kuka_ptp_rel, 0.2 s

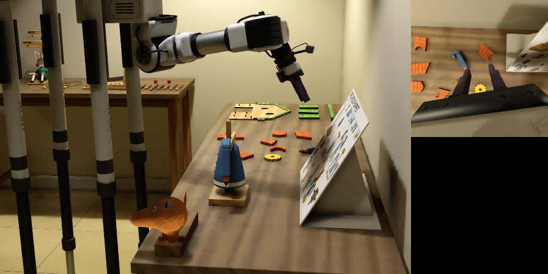R joints 28 101 -91 125 -108 87 83, 666 223 208, 45 -1 -89, 24 -96 13, 41. Torso joints 661. Base. Camera 704 -1696 594, -18 95 -26, 98 18 -2

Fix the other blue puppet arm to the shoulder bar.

PTP_REL {A1 -5.91, A2 -4.27, A3 -1.79, A4 -14.48, A5 11.87, A6 0.81, A7 -14.17}
GRIP(53.5)
